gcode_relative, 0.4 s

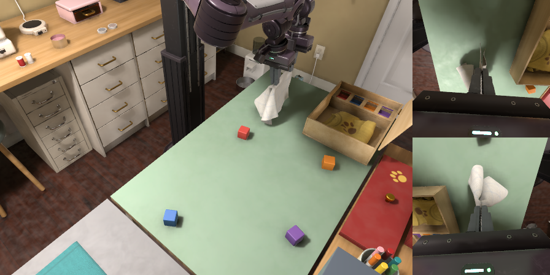R 348 -37 167, 7 14 -99, -100 1 -7, 2. L 349 67 167, 7 -14 -99, 100 -2 7, 3. Base. Camera 688 -844 759, -44 54 -72, 79 62 -1

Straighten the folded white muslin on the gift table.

T1 G91 G1 X6.6 Y-0.4 Z0.4 A0.0 B0.1 C-0.5 S1.3
T2 G91 G1 X7.4 Y-0.1 Z-0.6 A0.0 B0.0 C0.0 S3.2
